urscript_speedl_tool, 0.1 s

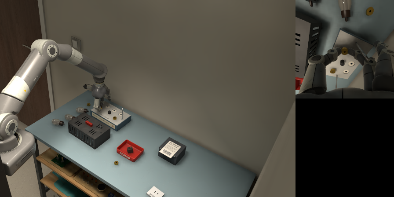R -197 1182 1528, 2 100 7, 25 -7 97, 17, tips 0 -22 176, 30 94 176, 0 19 177, -30 95 176. Base. Camera 1272, 5 58 81, 100 -9 0

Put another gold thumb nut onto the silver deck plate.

speedl(in_tool([0.000, -0.006, 0.035, 0.00, 0.00, 0.00]), a=5)
rq_move(251)
set_thumb([0.000, 0.000, 0.000])
set_index([0.000, 0.000, 0.000])
set_middle([0.000, 0.000, 0.000])
set_ring([0.000, 0.000, 0.000])
set_base([0.000, 0.000, 0.00])
